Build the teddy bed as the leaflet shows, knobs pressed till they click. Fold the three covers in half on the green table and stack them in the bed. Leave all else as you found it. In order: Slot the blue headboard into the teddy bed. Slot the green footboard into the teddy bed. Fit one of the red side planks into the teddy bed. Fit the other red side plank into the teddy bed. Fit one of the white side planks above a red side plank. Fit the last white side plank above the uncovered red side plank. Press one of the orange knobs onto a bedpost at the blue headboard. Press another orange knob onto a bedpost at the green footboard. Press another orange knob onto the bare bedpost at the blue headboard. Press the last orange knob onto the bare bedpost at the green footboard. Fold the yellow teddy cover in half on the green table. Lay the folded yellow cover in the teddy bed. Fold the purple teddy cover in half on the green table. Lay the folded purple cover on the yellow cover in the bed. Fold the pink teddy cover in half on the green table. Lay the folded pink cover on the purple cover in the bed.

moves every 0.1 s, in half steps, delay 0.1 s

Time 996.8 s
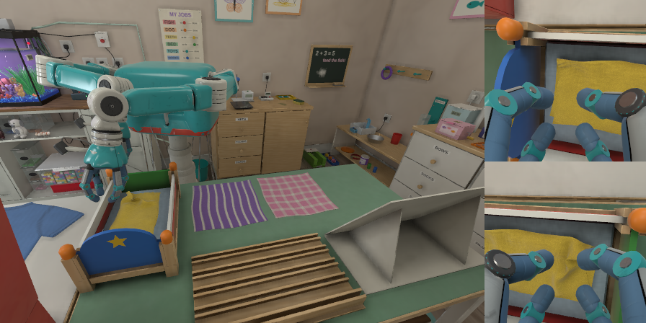C530 R406585395485596475549530582030t500478623i522500623m500522623r478500623e353530442 L420586355485596475414501551030t500522623i522500623m500479623r478500623e481541420

hold
hold
hold
hold
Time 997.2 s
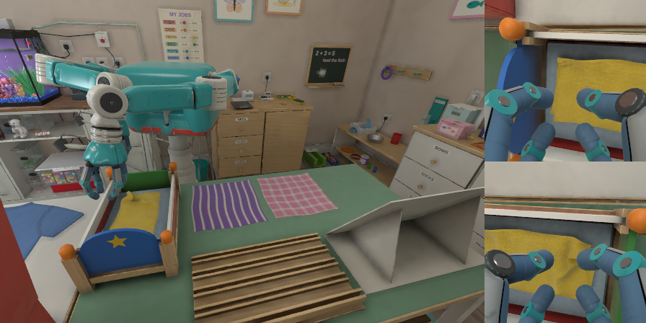C530 R406584395485596475549530582030t500478623i522500623m500522623r478500623e353529442 L421585355485596475414500551030t500522623i522500623m500479623r478500623e481540420

hold
B500500507
B500500519
L505500503 B500500533
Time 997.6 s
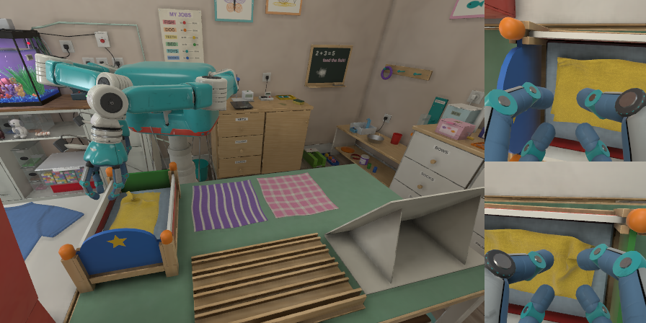C530 R406584395485596475549529582030t500478623i522500623m500522623r478500623e353529441 L421585355486596475414501551030t500522623i522500623m500479623r478500623e482540421

R506498502500500500500 L507498505 B500501545
B500503554
L504502501 B500505561
R505502496 B499507567
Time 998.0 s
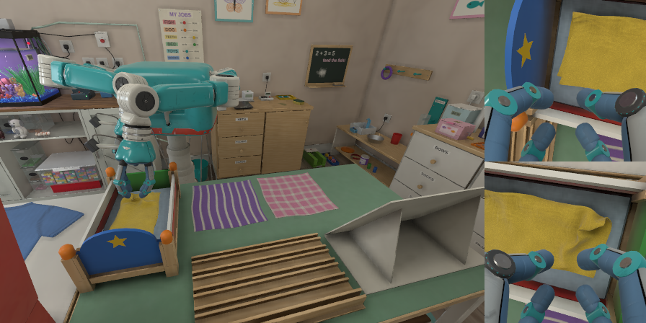C530 R421583394488596473538529588030t500478623i522500623m500522623r478500623e362529433 L441584356489596473408501539030t500522623i522500623m500479623r478500623e493540429

L506502502 B499510569
R504500501 B499513570
R502502497 B498515573
B498516584
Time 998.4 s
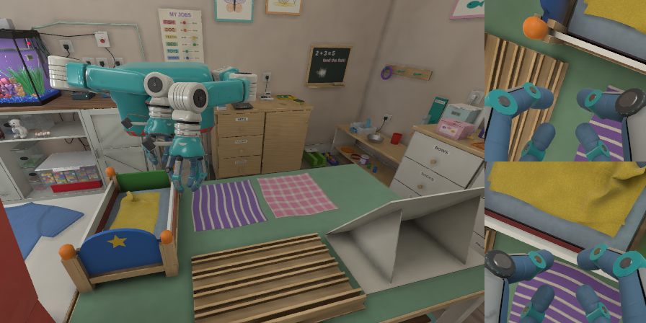C530 R442583396493595471521530593030t500478623i522500623m500522623r478500623e377529424 L469584363494595471403501522030t500522623i522500623m500479623r478500623e506540443

B500514574
B501511558
B503510549
R505502496 B505508534
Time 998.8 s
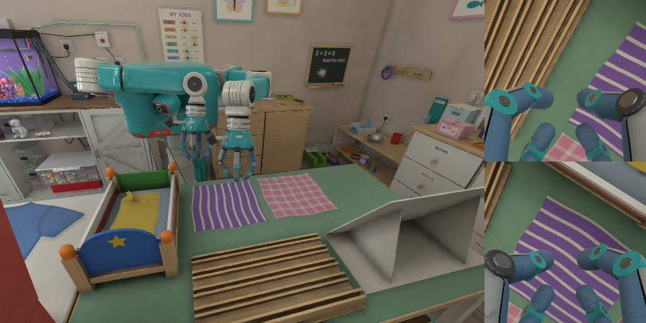C530 R468583405499596471502529596030t500478623i522500623m500522623r478500623e400530419 L501584378500596471400501502030t500522623i522500623m500479623r478500623e521541463

R511508491 L510514493 B500505511
R487500498 L482498497
hold
hold
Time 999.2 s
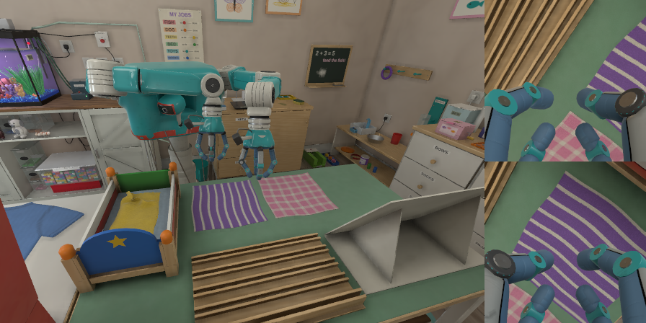C530 R478584405501596471496529596030t500478623i522500623m500522623r478500623e406529415 L512585380501596471400500495030t500522623i522500623m500479623r478500623e525540468

hold
hold
R507504497 L506506499
hold
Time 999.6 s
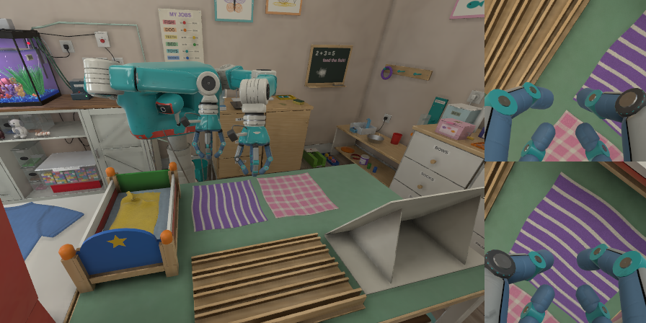C530 R477584406501596471496529596030t500478623i522500623m500522623r478500623e406529416 L511585381502596471400500495030t500522623i522500623m500479623r478500623e524540469

hold
hold
hold
R500502500502496501500t500493500i507500500m500507500r493500500 L503504507502496501500t500507500i507500500m500492500r493500500 B500500500
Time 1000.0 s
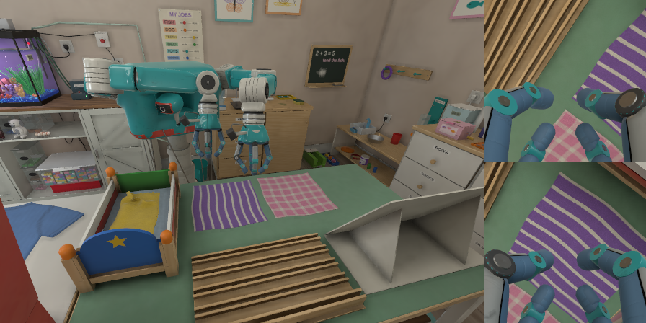C530 R476583407501596471496530595030t500478623i522500623m500522623r478500623e406529416 L511584382502596471400501495030t500522623i522500623m500479623r478500623e525540469

R494502501502492501500 L502502514502492501500
R492502501503486502500m500506500 L504504522503486502500
R494506498505480503500 L508508527504480505500m500497500
R491508499505476506500 L508512530505476506500
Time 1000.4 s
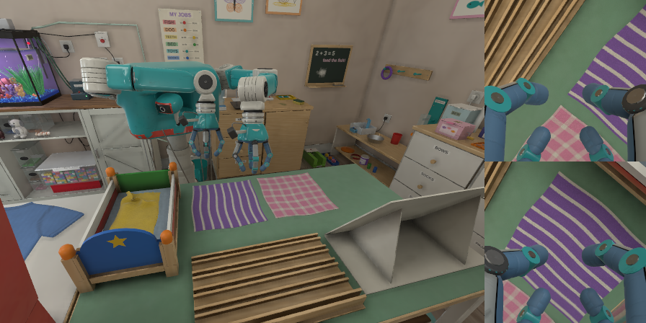C530 R474583408502596472490528595042t500472623i527500623m500528623r472500623e404529415 L511584385503596472401500489043t500528623i527500623m500472623r473500623e527540471

R488508499505474506500 L505510535505474506500
R487510501507474505500 L502510538508474506500
R490512498507474505500 L503512537508474506500
R493514495508472506500 L504516532505472506500
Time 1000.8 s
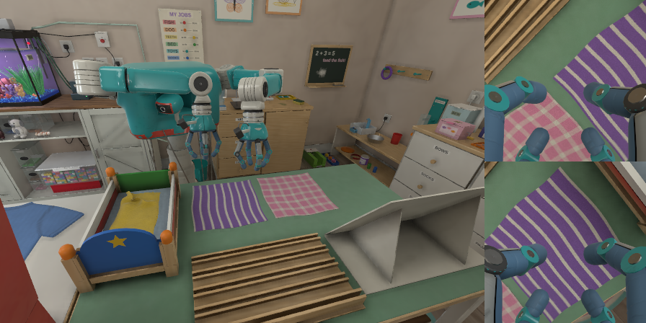C530 R472584408503597477471523593044t500472623i529500623m500529623r471500623e400530413 L511586393504597477404497471044t500529623i529500623m500471623r472500623e533540475

R496514495508472506500 L504518532505472506500
R496516492505474506500 L503518531507474507500
R496518492505474506500 L502518528507474507500
R499520492507472505500 L503520527507474505500
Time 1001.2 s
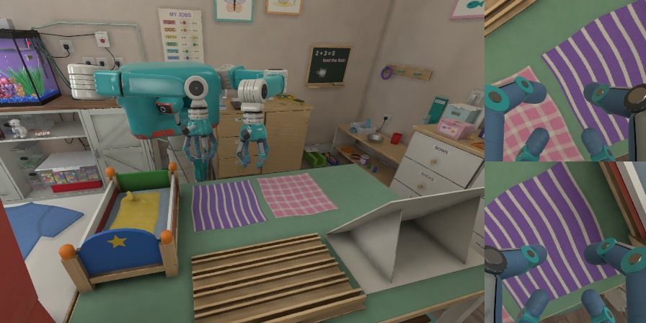C530 R470587407504598482451517586044t500472623i529500623m500529623r471500623e398532411 L512589400504598482413494451044t500529623i529500623m500471623r472500623e537541478

R501522491507472505500 L503524527507472505500
R501530488504472505500 L503530524505472506500
R502540490504474505500 L504540522504472505500
R502552490504474505500 L504552522504472505500
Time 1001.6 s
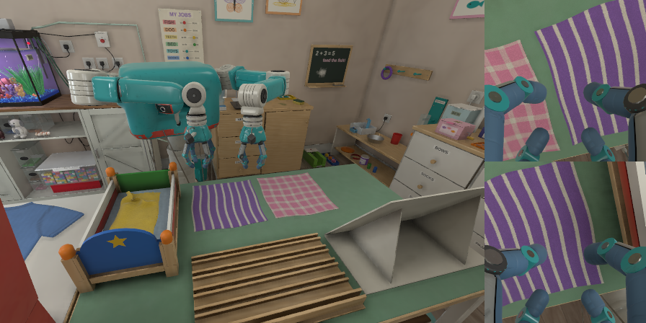C530 R469591405503599487433512574044t500472623i529500623m500529623r471500623e397535410 L512593406503599487425494434044t500529623i529500623m500471623r472500623e540543480

R504560488502472504500 L505560521504474505500
R504562488503474502500 L506562519504476505500
R504556491503478502500 L505556513502478504500
R505542493500484503500 L503542510502484501500
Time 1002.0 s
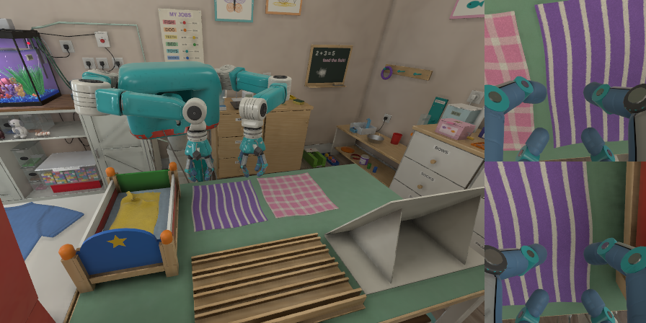C530 R469603403502599490420508559044t500472623i529500623m500529623r471500623e397543409 L512605411502600490440493420044t500529623i529500623m500471623r472500623e543549483

R505532493500490503500 L503532507502490501500
R503518495502496501500 L503518502
hold
hold
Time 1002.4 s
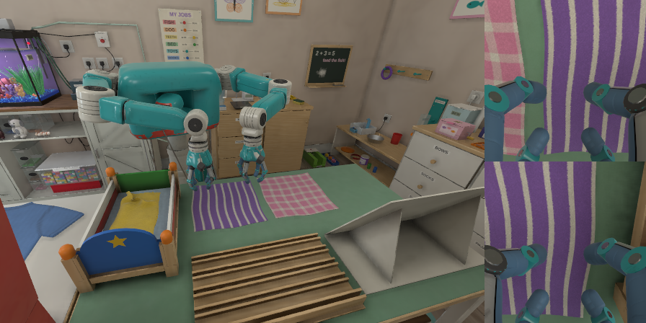C530 R469610402502600491415506552044t500472623i529500623m500529623r471500623e398547410 L512611413502600491447494415044t500529623i529500623m500471623r472500623e543552483

L503504500500498500500
L503504500
hold
hold
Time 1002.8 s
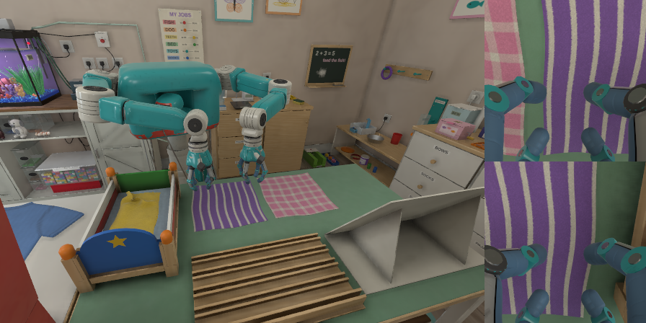C530 R469610402502600492415506552044t500472623i529500623m500529623r471500623e398547410 L512611413502600491448494415044t500529623i529500623m500471623r472500623e543552483

hold
R504504498 L504504498
R503506495 L505506496
L503506495
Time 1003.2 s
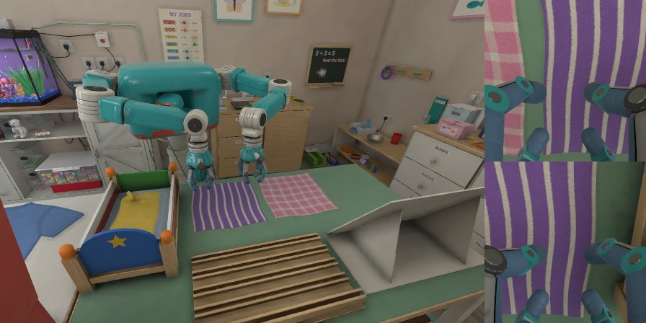C530 R469610402502600492415506552044t500472623i529500623m500529623r471500623e398547410 L512611413502600491448494415044t500529623i529500623m500471623r472500623e543552483

hold
hold
R502508501t500499500i501500500m500501500 L502508501502500501500t500501500i501500500m500499500r499500500
R500516503502498501500 L502516504
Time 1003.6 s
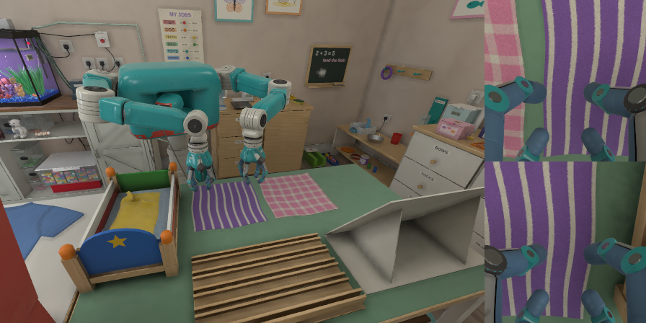C530 R469610402502600492415506552044t500472623i529500623m500529623r471500623e398547410 L512612412502600491448494415044t500529623i529500623m500471623r472500623e543553483

R499526504 L501526506503502502500
R498532506504500501500 L500530507504502501500
R497536508506500502500 L498536506506500502500
R495540507506500502500 L498542506506500502500
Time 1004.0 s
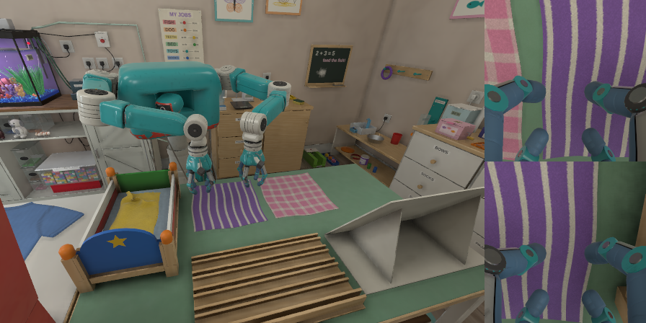C530 R468615403501600493414505552046t500471623i529500623m500529623r471500623e398549410 L512616413502600494448495415046t500529623i529500623m500471623r471500623e543555483

R497542508504500501500 L500544507506500502500
R499544504504500501500 L501542506506500502500
R499544502506500502500 L500544503506500502500
R500542500 L502544501506500502500
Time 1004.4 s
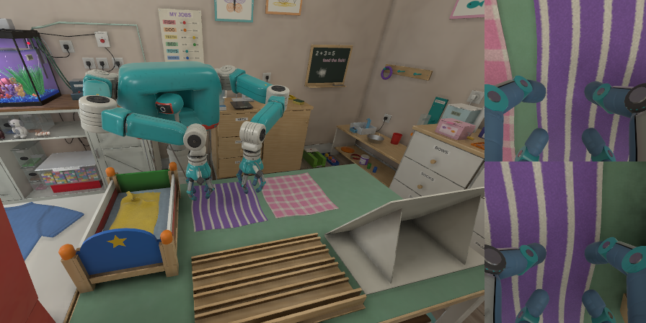C530 R467623405501600497414502552046t500471623i529500623m500530623r471500623e398555410 L511624415500600498448499415046t500529623i529500623m500471623r471500623e541559482

R502540501 L503538500
R503534500 L503534500
R504526498 L503526500
R504520498 L501520498
